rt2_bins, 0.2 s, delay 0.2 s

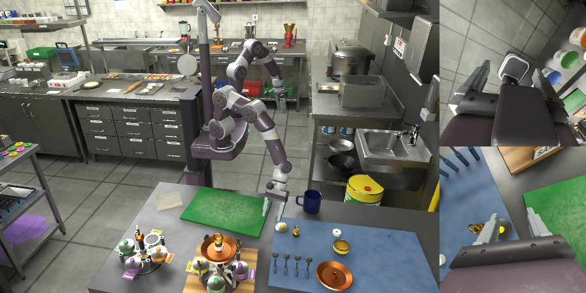R 339 -460 88, -14 -54 -83, -97 24 0, 58. L 318 388 233, 18 -10 -98, 32 -93 16, 94. Base. Camera 404 -1511 1041, -23 84 -50, 97 24 -5

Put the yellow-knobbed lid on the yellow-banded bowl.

0 140 135 128 128 128 130 97 128 128 128 128 128 128 0 128 128 128
